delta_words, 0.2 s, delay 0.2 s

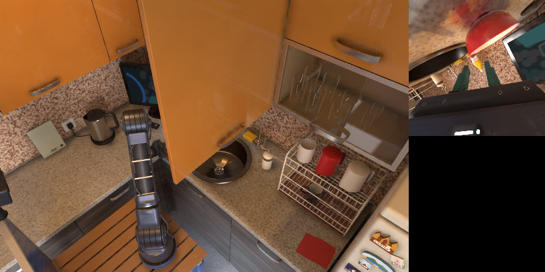R -262 1459 1293, 71 33 63, -54 -31 78, 34. Camera 1555, -3 73 68, 100 4 0

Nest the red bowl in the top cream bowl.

R right 39 down 28 away 28
